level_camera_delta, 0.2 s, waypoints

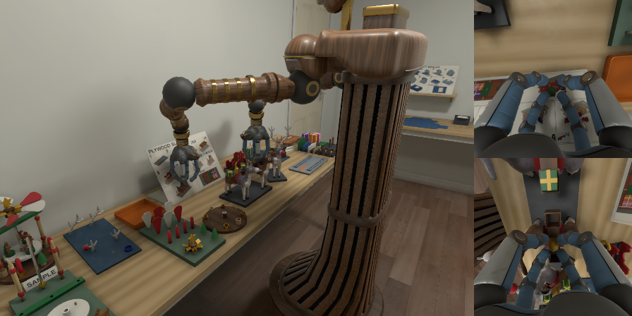R 93 532 1401, 1 100 0, -7 0 100, 30, tips 0 -25 179, 24 0 179, 1 24 179, -24 0 179. L -267 599 1296, 1 100 0, 4 0 -100, 34, tips 0 27 178, 27 0 179, 0 -26 178, -26 0 179. Base. Camera 711, -1 35 93, 100 2 0

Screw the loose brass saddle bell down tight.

R499500499499455500501t500500500i500500500m500500500r500500500 L500500500500500500501t500500500i500500500m500500500r500500500 B500500500
